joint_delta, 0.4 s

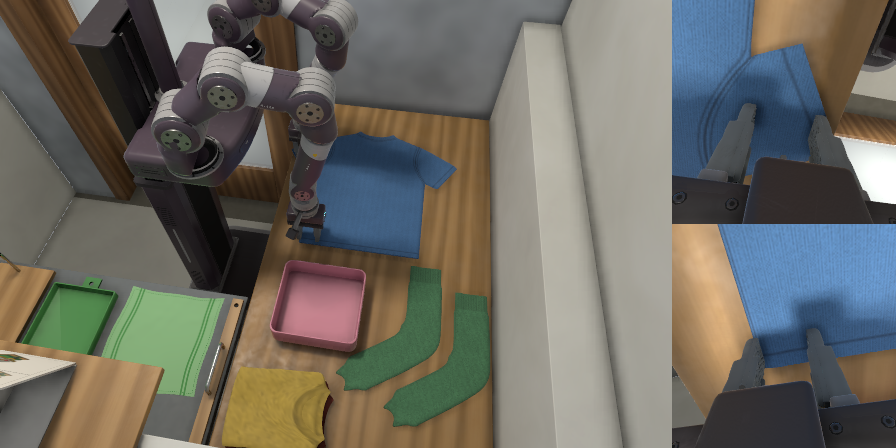R joints -8 46 45 103 -1 -15 -82, 299 -155 817, 1 0 -100, 100 1 1, 40. L joints -17 51 42 115 0 -29 -73, 236 137 818, 0 0 -100, -100 -1 0, 50. Torso joints 817. Base. Camera 511 -864 1957, -10 55 -83, 98 17 -1

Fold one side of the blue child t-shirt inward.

R501509498490500504499500 L502511502489500498499500 B500500500
